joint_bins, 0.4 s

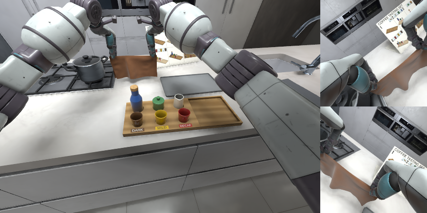R joints 115 7 -59 51 53 -76 21, 1011 47 1092, -1 0 -100, 96 28 -1, 0, tips 20 48 154, 26 64 155, 6 60 154. L joints 108 34 -52 71 51 -83 29, 973 267 1099, 0 -1 -100, -100 -4 0, 0, tips 19 -49 153, 28 -62 155, 6 -62 154. Torso joints 403. Base. Head 0 42. Camera 231 0 1361, 74 0 -67, 0 -100 0

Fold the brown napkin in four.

128 128 128 128 128 128 128 0 128 128 128 128 128 128 128 128 128 128 128 128 128 128 128 128 1 128 128 128 128 128 128 128 128 128 128 128 128 128 128 128
